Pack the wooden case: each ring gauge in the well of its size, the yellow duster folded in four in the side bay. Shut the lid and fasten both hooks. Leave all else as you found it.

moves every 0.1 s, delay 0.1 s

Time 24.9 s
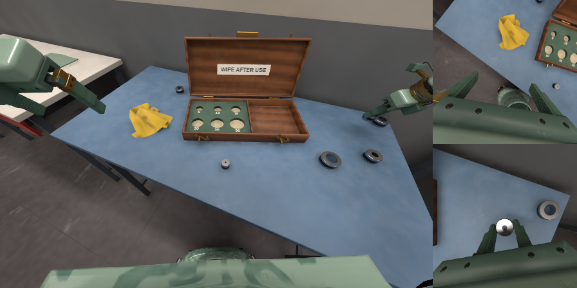C553 R642588351493593537598500520035e633538259 L428547305499594534600500503110e369522254

R449488508e498494504
R444496510e495495510
R445498510
R445499509
R445500508
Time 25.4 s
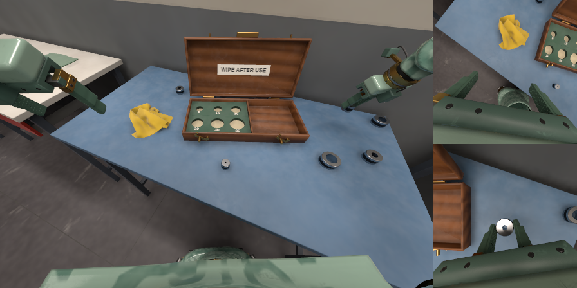C553 R617582355493593536598500520035e631536263 L428547305499594534600500503110e369522254

R445499509
R445499509
R444499509
R445498509e481495525
R446498509e479493525
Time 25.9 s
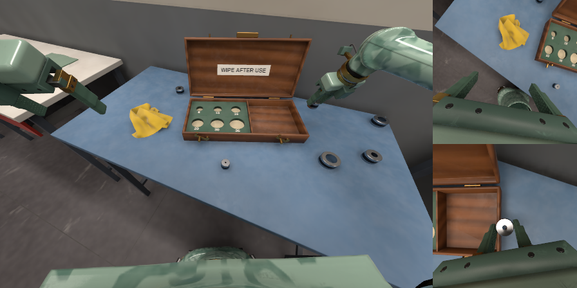C553 R588582360493593536598500520035e624536274 L428548305499594534600500503110e369522254

R446498509
R446499508
R445499509
R446498509
R446498509
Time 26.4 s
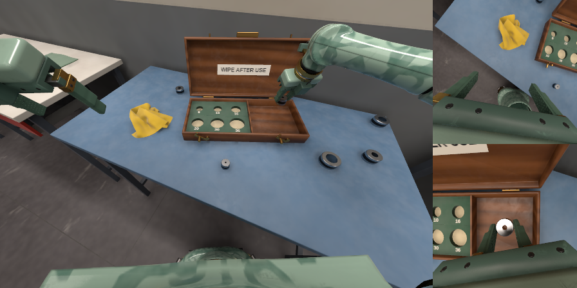C553 R559582365493593536598500520035e610533289 L428547305499594534600500503110e369522254

R445498509
R445499508
R446499508
R446499509
R447499509e452497513
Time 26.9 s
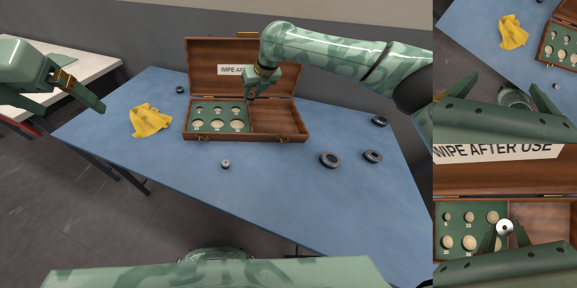C553 R530582369492593536598500520035e588532301 L428547305499594534600500503110e369522254

R449501508e452498510
R458509506
R471517504
R486518503
R496513501
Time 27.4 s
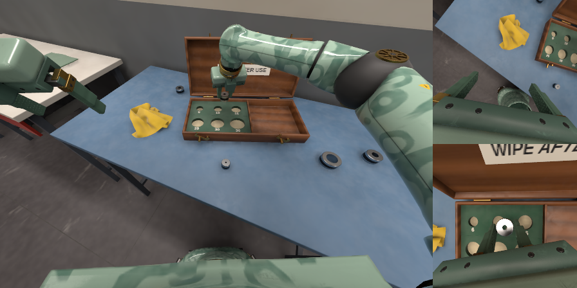C553 R506586373493593536598500520035e566533306 L428547305499594534600500503110e369522254

R501508500501500500500
R501503499
hold
hold
hold
hold
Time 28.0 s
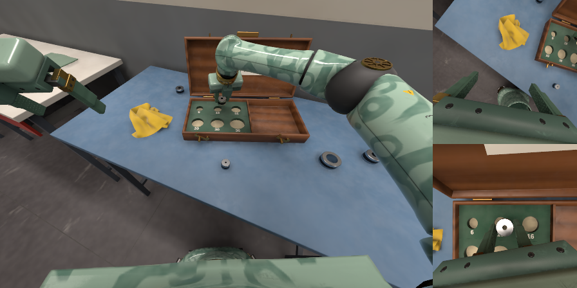C553 R505590373492593537598500520035e565536306 L428547305499594534600500503110e369522254

hold
R496504500
R493508500
R490512499
R491513500
R494513500
R498512499
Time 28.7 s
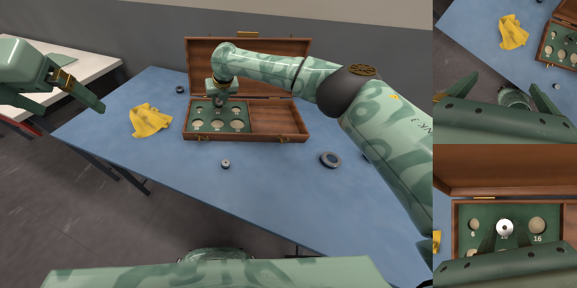C553 R501595374492593536598500520035e561539306 L428547305499594534600500503110e369522254

R500510499
R501508499
R500504499
hold
hold
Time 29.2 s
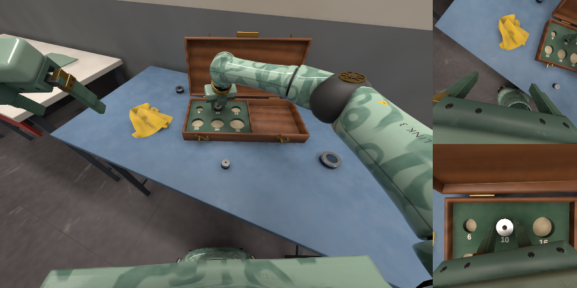C553 R501600374492593537598500520035e560542306 L428547305499594534600500503110e369522254

R500501499500500500510
R500501499500500500508
hold
hold
R501500500
R501493500
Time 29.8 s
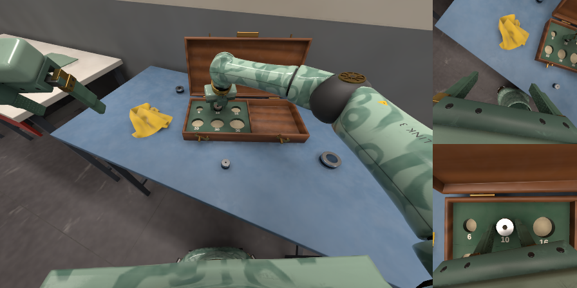C553 R501600374492593537598500520043e560542306 L428547305499594534600500503110e369522254

R501483498
R501472487
R502469474501499500503
R503479459503499501500e534478497
R505491448503499501500
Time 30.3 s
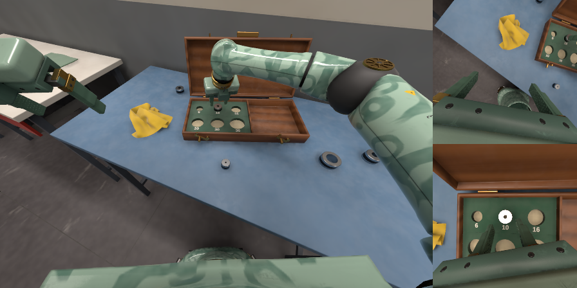C553 R501589367492592539598500521046e566536306 L428547305499594534600500503110e369522254

R506498443503499501500
R506500443503499500503
R505500443502500500500
R505500442502500501500
R505499442502499501500
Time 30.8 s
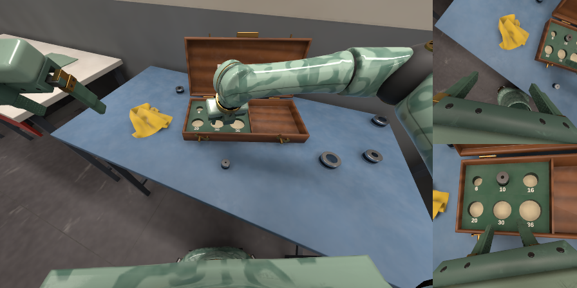C553 R504588337490589545598500522049e581529303 L428547305499594534600500503110e369522254

R506499442503499500503
R505499443503499500500
R505501443503499500500
R504507450502500500500
R502514460502500500500
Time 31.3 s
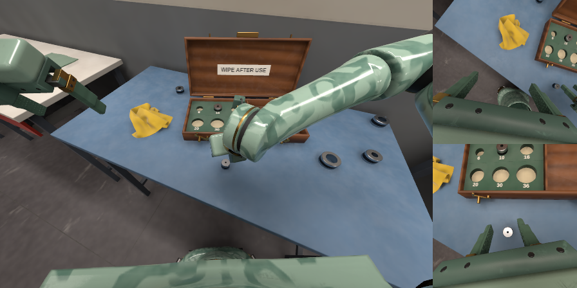C553 R507589308488586550597500524052e582522302 L428547305499594534600500503110e369522254

R500517478
R499514494
R500508502500500500500
R500504501
hold
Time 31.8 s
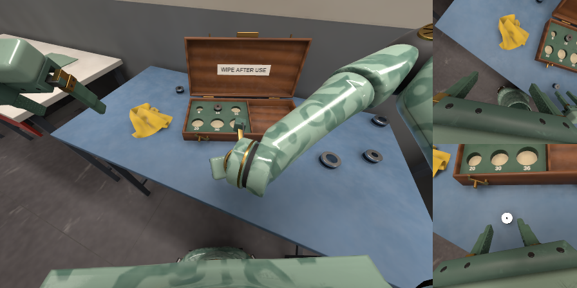C553 R508595301487585552597500524052e576524303 L428547305499594534600500503110e369522254

hold
hold
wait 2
R501505503
R502511506500500500496
R502517509
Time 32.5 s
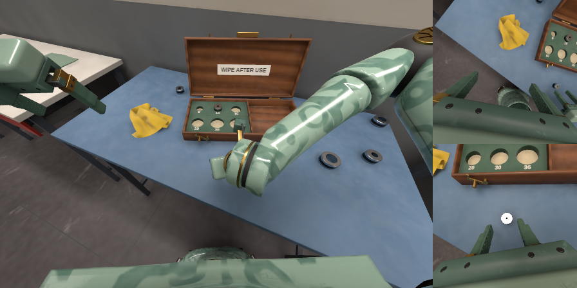C553 R508597302487585551597500524051e576525304 L428547305499594534600500503110e369522254

R501520511500500500496
R500517510
R499511507
hold
R500501500
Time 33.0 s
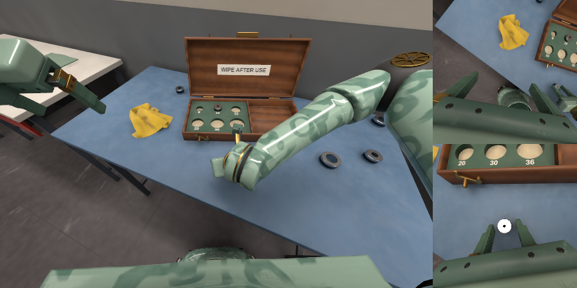C553 R507605307487585551597500524044e578533304 L428547305499594534600500503110e369522254

hold
R500500499500500500475
hold
hold
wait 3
R500491499
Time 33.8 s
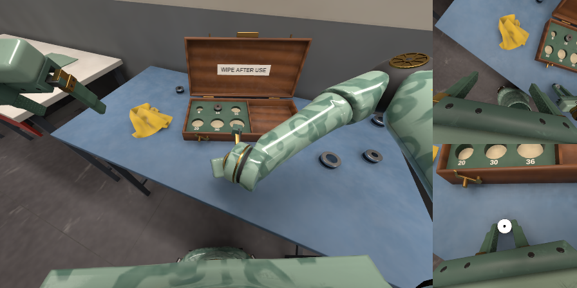C553 R507605307487585551597500524029e578533304 L428547305499594534600500503110e369522254

R500481498
R500465497
R499454498
R495453511
R489460527
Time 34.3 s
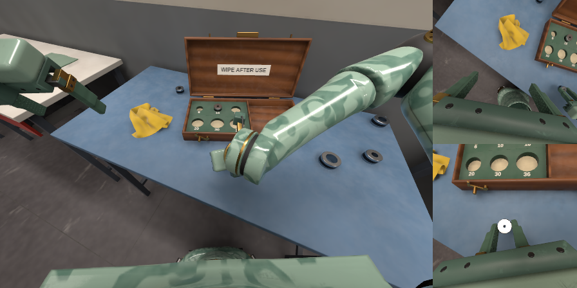C553 R508592306487585551597500524029e579523303 L428547305499594534600500503110e369522254

R484475541
R481490549
R480498552
R480499553
R480499553
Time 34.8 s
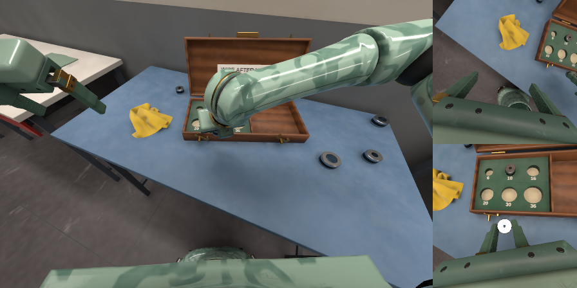C553 R499581326488585551597499524029e577520302 L428547305499594534600500503110e369522254

R480500553
R480500553
R480499553
R480499553
R481502550
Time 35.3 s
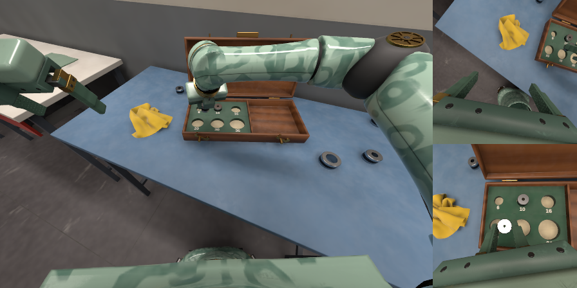C553 R488581355488586550597500524029e564528305 L428547305499594534600500503110e369522254

R484510541
R489518529
R494518516
R498514505
R500508500
